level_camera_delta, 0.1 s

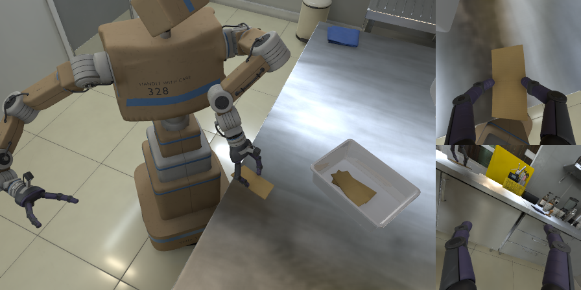R -510 976 546, 88 7 -47, -40 -42 -81, 126, tips 0 -74 146, 0 74 147. L 122 951 664, 36 87 -32, -66 0 -75, 47, tips 0 31 146, 0 -33 146. Camera 1809, 0 76 65, 100 -1 0

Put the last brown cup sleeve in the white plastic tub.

R500500500500500500500 L513488500500500500485t500483496i500525493
